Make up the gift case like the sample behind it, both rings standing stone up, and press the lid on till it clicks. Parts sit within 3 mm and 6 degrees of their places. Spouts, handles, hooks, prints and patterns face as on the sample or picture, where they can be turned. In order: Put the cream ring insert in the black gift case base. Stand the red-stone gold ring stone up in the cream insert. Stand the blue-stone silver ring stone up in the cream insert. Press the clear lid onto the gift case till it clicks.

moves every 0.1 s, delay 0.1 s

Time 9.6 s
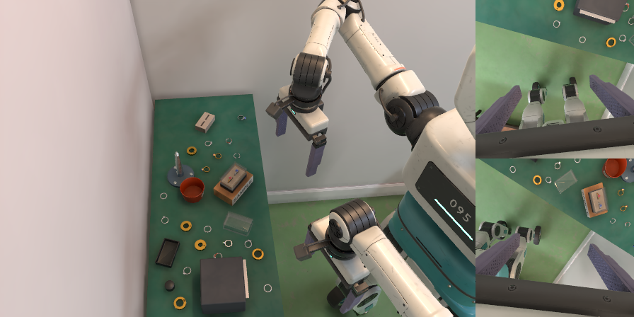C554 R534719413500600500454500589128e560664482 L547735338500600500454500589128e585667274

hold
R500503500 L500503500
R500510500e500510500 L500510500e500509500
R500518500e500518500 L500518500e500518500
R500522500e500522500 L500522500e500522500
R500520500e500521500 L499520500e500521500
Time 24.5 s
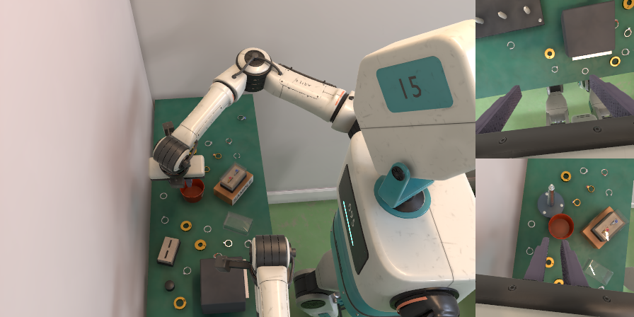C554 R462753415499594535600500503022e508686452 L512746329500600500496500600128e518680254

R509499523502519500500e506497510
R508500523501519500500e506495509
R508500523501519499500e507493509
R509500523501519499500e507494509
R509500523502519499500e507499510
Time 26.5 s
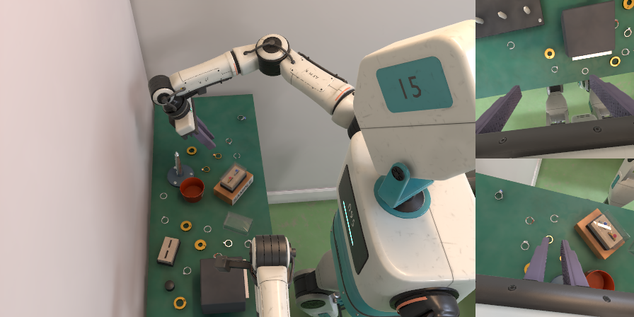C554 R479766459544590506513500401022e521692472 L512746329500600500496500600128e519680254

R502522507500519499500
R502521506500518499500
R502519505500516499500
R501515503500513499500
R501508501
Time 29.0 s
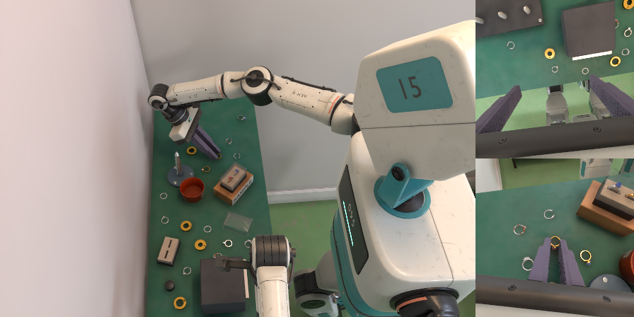C554 R481786463556581484472500404015e513708461 L512746329500600500496500600128e519680254

hold
R500500500500500500497
hold
R500500500500500500497
hold
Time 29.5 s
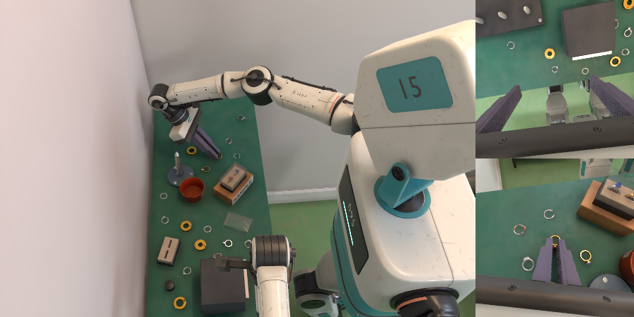C554 R481786463557581484472500404009e513708461 L512746329500600500496500600128e519680254

hold
R500490500
R499478499501500501500
R497471494502500505500e514473521
R495468487502500510500e520467527 Le500500499
R492467479503500514500
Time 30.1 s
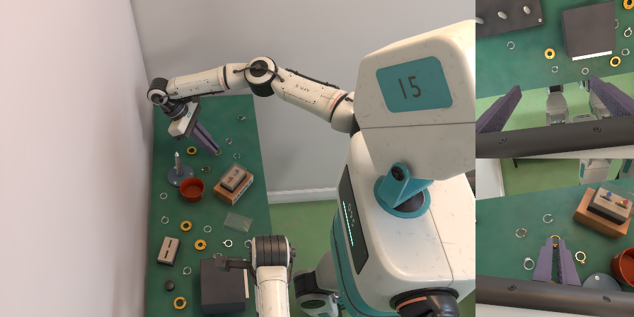C554 R480778462554583485473501404008e516701466 L512746329500600500496500600128e519680254

R490469472504500516500
R488476465505499517500
R486483459505499518500
R485489456504500518500
R485494455504500517500
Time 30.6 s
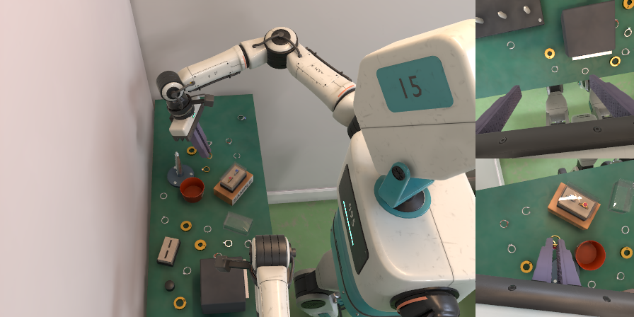C554 R474764445525597494474501404008e527689476 L512746329500600500496500600128e518680254

R485497454504499517500
R484499453504499518500
R484499454504500518500
R484499454504500518500e484491482
R485500454504500518500e481491477
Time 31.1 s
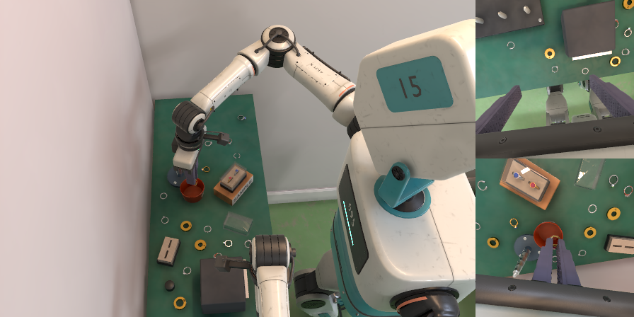C554 R465762420491600503474501403008e523685472 L512746329500600500496500600128e518680254

R485500454504500518500e479495474
R484501454504499519500e477496468
R485503455504499519500
R486507456504500518500
R486511458504500518500
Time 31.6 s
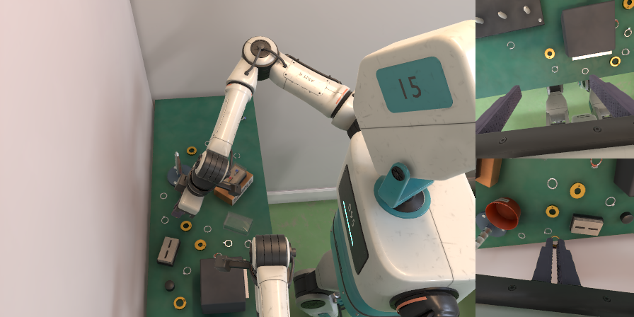C554 R457762394457590511475500403008e510682455 L512746329500600500496500600128e518680254

R487518463504500518500
R489522469504500517500
R492520477503499513500
R495515485502499509500e494513475
R497508494501500505500
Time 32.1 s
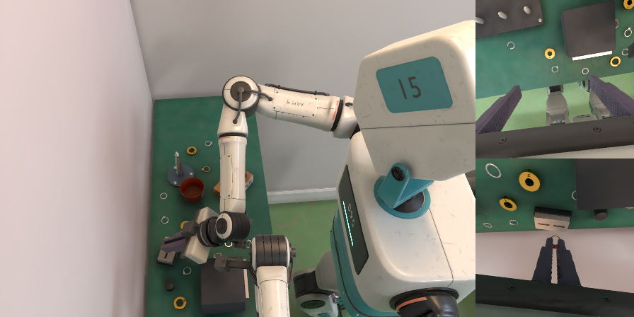C554 R450772375432571517476500403008e500691431 L512746329500600500496500600128e518680254

R499503499500500502500
hold
hold
hold
hold
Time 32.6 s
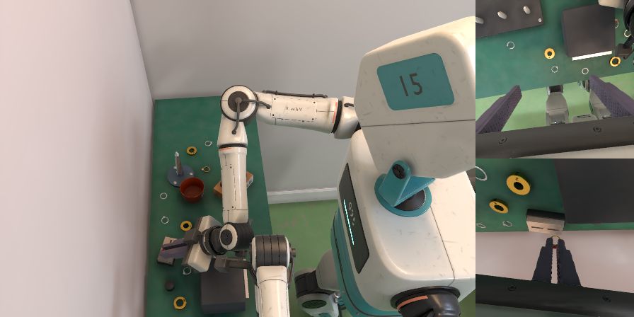C554 R450774374429568518476500403008e499693428 L512746329500600500496500600128e518679254

R502503503500498500500
R504506505500497500500
R503507504
R501505501
R500504500
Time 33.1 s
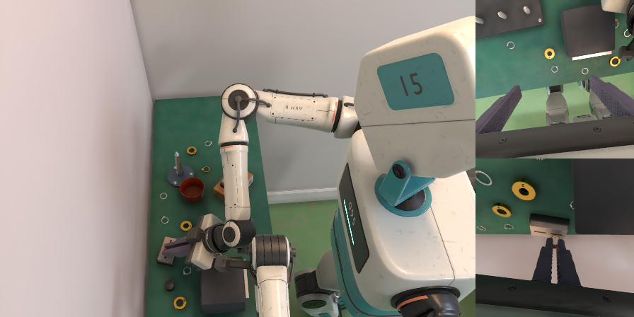C554 R451776375428568516478500402008e500693430 L512746329500600500496500600128e518679254

R500504500
hold
hold
R500504500
R500507500499499498500
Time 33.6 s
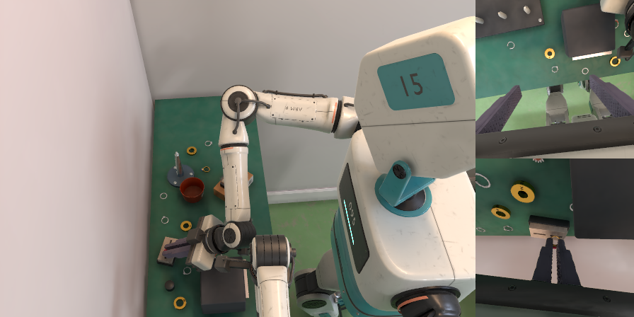C554 R451777375428568516478500402008e499694430 L512746329500600500496500600128e518679254

R500507500498500492500
R501505501497500486500
R501503501497500484500
R501503501497500483500
R501504500497500483500
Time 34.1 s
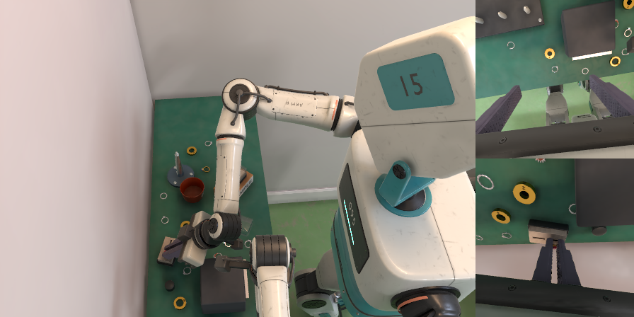C554 R451779375443581512479500402008e500693434 L512746329500600500496500600128e518679254

R501504500496500484500e501497504
R501503500497500490500
hold
hold
hold
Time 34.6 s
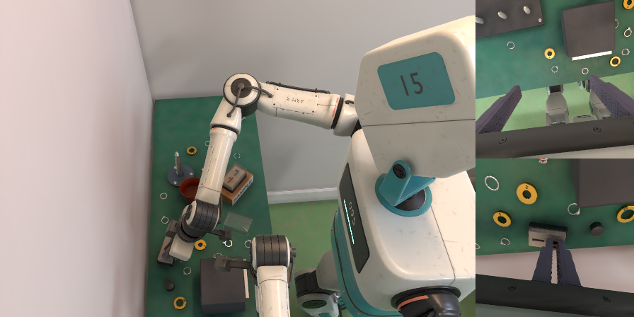C554 R451779375458591508478499402008e501691436 L512746329500600500496500600128e518679254

R500501500500500500508
R500500500
hold
hold
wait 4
R500490501
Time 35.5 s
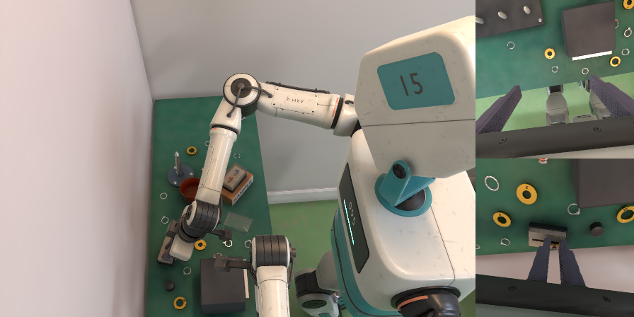C554 R451780375458591508479499402016e501691436 L512746329500600500496500600128e518679254

R501481503
R505480515501500501500
R511484528501500502506
R515489539501499503500
R518495546501499503500
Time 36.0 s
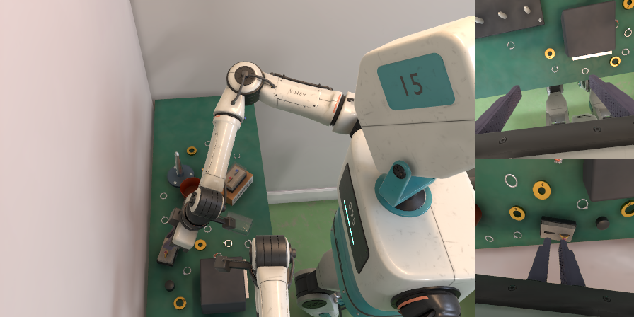C554 R453772381457590509479500402016e504687443 L512746329500600500496500600128e518679254

R519498549501499503500
R519498549501499503500
R519498549501499503500
R519499549501500503500e540502542
R519500549501500503500e545504540
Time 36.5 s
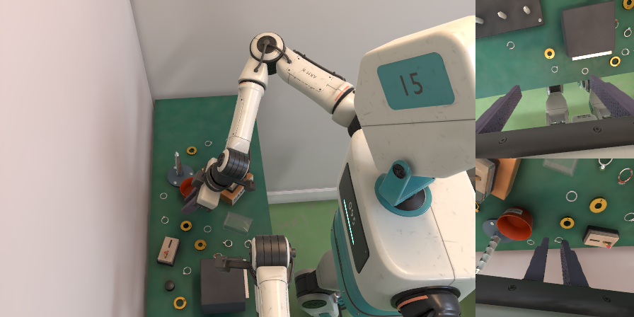C554 R464769408451586509481499402022e520687469 L512746329500600500496500600128e518679254

R519499548501499503500e552509540
R519499549502499504500
R519500549502499504500
R519500549501500503500
R519500550501500503500
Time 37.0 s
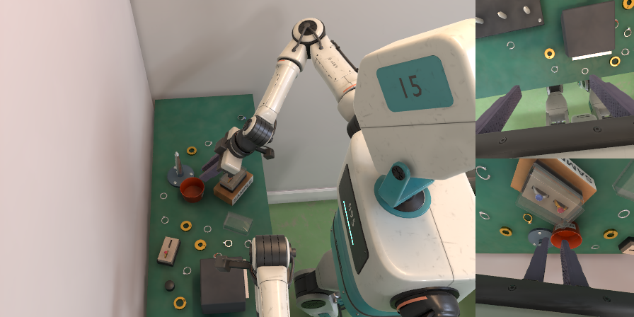C554 R475769435444583509483500401022e550693490 L512746329500600500496500600128e518680254

R519500550501499504500
R519500550501499504500
R519500550501500503500
R519501550501500503500
R520502549501499504500
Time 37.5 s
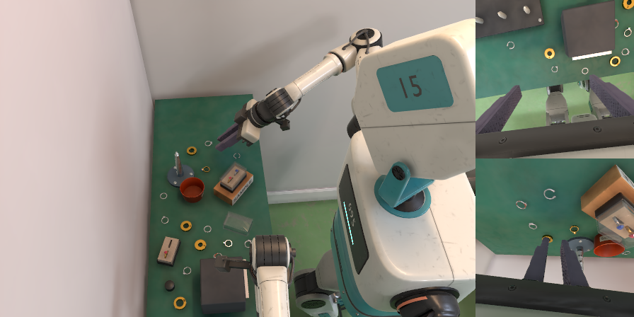C554 R485769462439578509485500401022e591703493 L512746329500600500496500600128e518680254

R520503549501499504500e545500483
R519506549501499503500e537497485
R518509548501499503500e526493488
R517513545501499504500e518491491
R516516540501499504500e510490495
